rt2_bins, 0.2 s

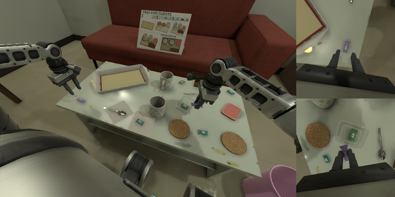R 521 -7 78, -3 9 -100, 96 29 0, 17. L 310 578 89, 0 -1 -100, -100 -3 0, 35. Base. Head 28 48. Camera 109 37 501, 59 32 -74, 47 -88 0

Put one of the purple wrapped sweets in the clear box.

0 128 154 131 136 131 63 229 128 128 128 128 128 128 175 128 128 128 128 128
